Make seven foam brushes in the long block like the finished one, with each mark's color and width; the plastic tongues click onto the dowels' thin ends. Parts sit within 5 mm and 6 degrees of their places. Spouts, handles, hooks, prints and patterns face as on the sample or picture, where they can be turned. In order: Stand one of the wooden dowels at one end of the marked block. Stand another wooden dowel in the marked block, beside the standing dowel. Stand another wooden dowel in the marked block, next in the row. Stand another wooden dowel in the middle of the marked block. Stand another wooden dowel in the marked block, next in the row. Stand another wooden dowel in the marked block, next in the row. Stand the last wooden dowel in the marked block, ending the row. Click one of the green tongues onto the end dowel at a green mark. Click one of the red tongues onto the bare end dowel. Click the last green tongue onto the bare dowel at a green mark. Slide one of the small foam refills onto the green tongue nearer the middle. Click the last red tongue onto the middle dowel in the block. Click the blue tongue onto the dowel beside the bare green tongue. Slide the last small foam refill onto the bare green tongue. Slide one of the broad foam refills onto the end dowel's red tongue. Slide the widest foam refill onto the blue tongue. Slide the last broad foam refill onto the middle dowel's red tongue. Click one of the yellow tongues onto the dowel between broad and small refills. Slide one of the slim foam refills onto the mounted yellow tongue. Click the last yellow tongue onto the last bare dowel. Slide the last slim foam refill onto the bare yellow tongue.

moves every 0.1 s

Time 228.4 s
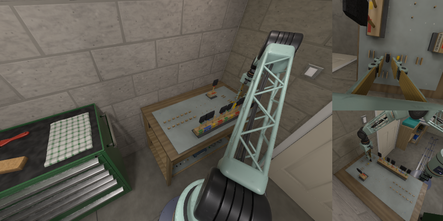C544 R675688483500600500452500588031e619546396

R500520500
R500522499500499500500
R500519499
R500513500
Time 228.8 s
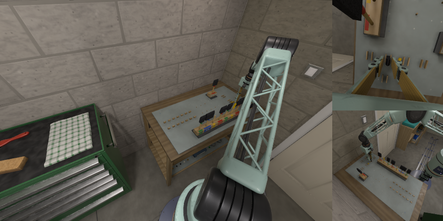C544 R674697483500600499451500587031e620552397

R500506501
R500503500
R500502500
hold
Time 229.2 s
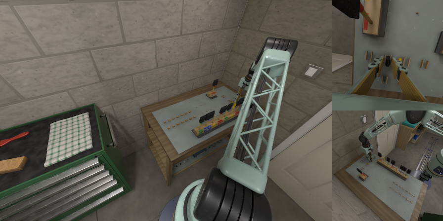C544 R675698483500600500451500587031e620553398

hold
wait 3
R500500500500500500469
hold
hold
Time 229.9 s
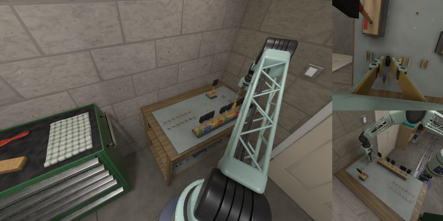C544 R675698483500600500451500587021e620553398

hold
hold
hold
R500498500
R500496500
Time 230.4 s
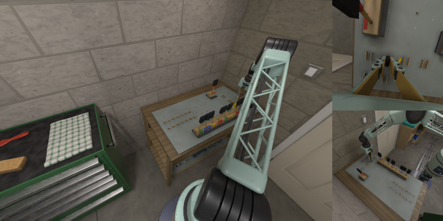C544 R674698483500600500451500587015e620553398

R500491500500501500500
R500485499500503500500
R497473496499508500500
R492460490499514500500
